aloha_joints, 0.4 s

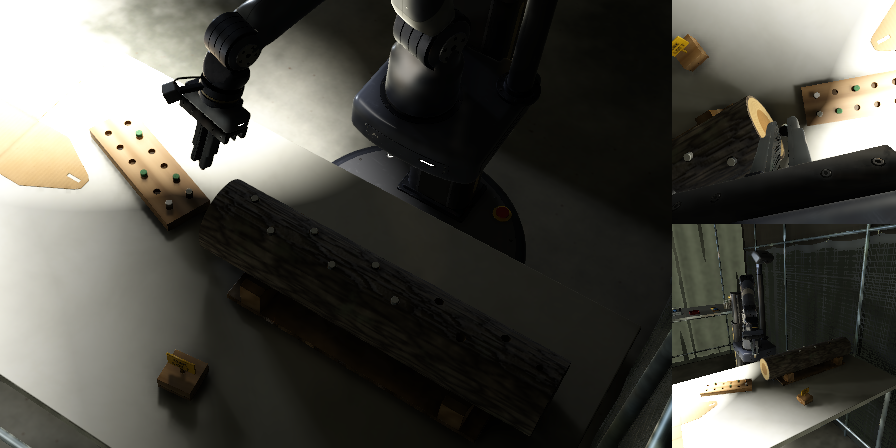R joints 18 24 82 2 54 -6, 548 -151 198, 34 -8 -94, -22 -98 0, 11. Torso joints 429. Base. Camera 1346 561 1519, -50 -28 -82, -55 84 5
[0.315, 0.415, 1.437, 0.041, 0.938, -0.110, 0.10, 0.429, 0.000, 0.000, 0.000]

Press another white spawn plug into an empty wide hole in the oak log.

[0.134, 0.333, 1.464, 0.052, 0.998, -0.138, 0.00, 0.429, 0.000, 0.000, 0.000]
